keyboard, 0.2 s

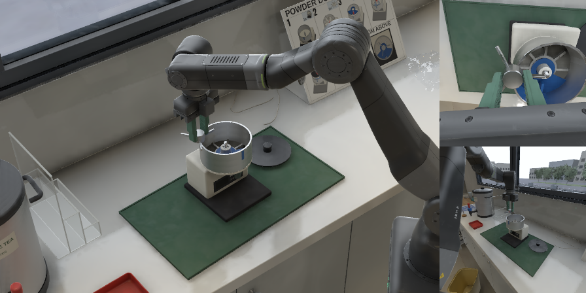R -95 1133 1399, 0 100 0, 67 0 74, 29. Camera 1367, -2 64 76, 100 4 0

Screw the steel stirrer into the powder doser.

> d31 w13 x29
